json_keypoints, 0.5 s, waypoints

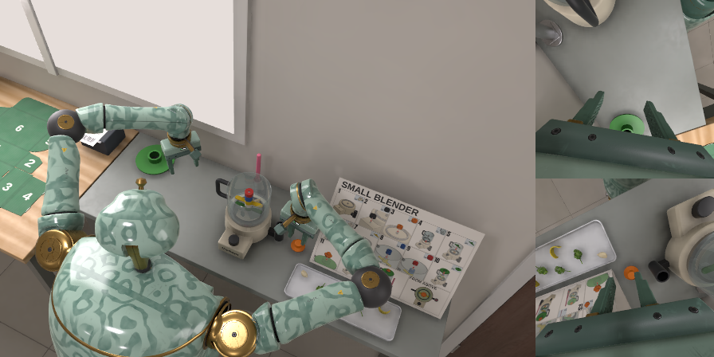R 470 -244 137, 1 0 -100, 16 99 0, 34. L 533 178 164, 0 0 -100, -77 64 0, 70. Base. Camera -243 -409 1318, 58 22 -78, 42 -91 5
{"right": {"points": [469.3, -244.0, 256.9, 465.9, -270.3, 136.8, 474.5, -217.3, 137.0]}, "left": {"points": [533.1, 178.1, 283.8, 498.7, 206.5, 163.7, 568.0, 149.1, 163.9]}, "base": [0.0, 0.0, 0.000]}

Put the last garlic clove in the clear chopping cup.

{"right": {"points": [444.5, -295.8, 170.0, 441.3, -322.5, 50.0, 448.6, -269.3, 49.9]}, "left": {"points": [533.1, 178.2, 283.8, 498.7, 206.6, 163.7, 568.0, 149.2, 163.9]}}
